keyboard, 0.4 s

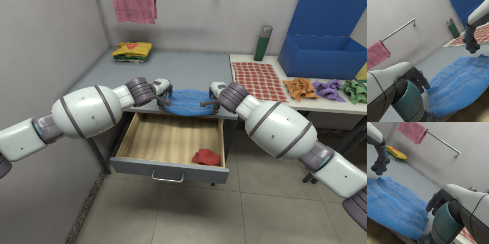R 144 528 661, 0 94 34, -2 -34 94, 64, tips 21 16 153, 30 100 154, 6 101 155. L -84 527 680, 8 94 33, -24 34 -91, 64, tips 21 -16 153, 30 -100 154, 6 -100 154. Base. Head 7 45. Camera 1355, 0 70 71, 100 0 0

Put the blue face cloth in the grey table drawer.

R> a1 r32 s5 L> a1 r31 s4
